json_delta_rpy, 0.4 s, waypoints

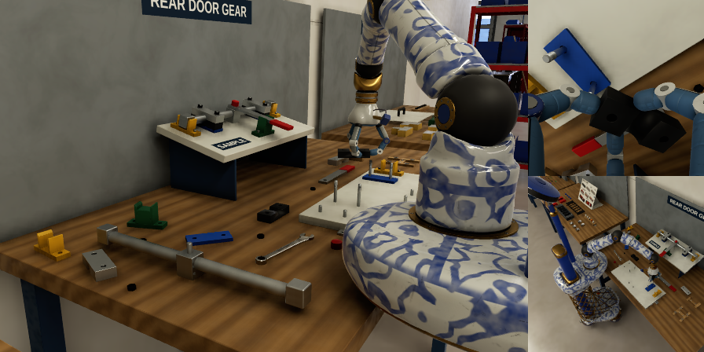R 391 -475 92, 1 0 -100, 91 41 1, 37, tips 0 -25 131, 25 13 133, -24 13 132. Base. Camera -27 742 376, 50 -82 -26, -85 -52 0

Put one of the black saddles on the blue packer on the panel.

{"arm": {"position": {"x": -32.9, "y": -54.3, "z": -1.5}, "rotation": {"roll": -0.1, "pitch": -0.3, "yaw": -22.8}, "grip": 0.16, "thumb": {"thumb_x": 0.0, "thumb_y": 2.0, "thumb_z": 0.0}, "index": {"index_x": -12.1, "index_y": -3.1, "index_z": -5.2}, "middle": {"middle_x": 12.0, "middle_y": -2.0, "middle_z": -6.0}}, "base": {"forward": 0.4, "left": 0.8, "turn_left": 0.0}}
